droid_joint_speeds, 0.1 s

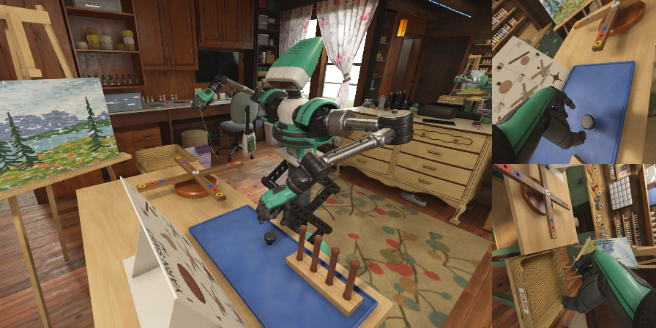R joints 87 103 -55 124 97 -64 -31, 438 -391 279, 37 -34 -86, 69 72 1, 53, tips 15 13 124, 21 80 126, 4 81 125, -12 81 122, -27 83 109. L joints 66 108 -70 106 119 -45 -39, 409 486 93, 1 1 -100, -90 44 -1, 32, tips 15 -14 124, 15 -79 125, 6 -44 75, -9 -40 66, -21 -39 60. Torso joints 232. Base. Camera 707 1015 536, -34 -86 -39, -93 37 1

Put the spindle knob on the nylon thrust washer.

[0.00, 0.00, 0.00, 0.00, 0.00, 0.00, 0.00, 0.45, 0.000, 0.000, 0.000, 0.000, 0.000, 0.000, 0.000, 0.000, 0.000, 0.000, 0.000, 0.000, 0.000, 0.000, 0.000, -0.04, -0.06, -0.08, -0.03, -0.02, 0.12, -0.03, 0.71, 0.010, -0.048, 0.000, 0.010, 0.040, 0.000, 0.000, 0.000, -0.021, -0.010, 0.000, -0.010, -0.003, 0.000, -0.011, 0.000, 0.000, 0.000, 0.00]
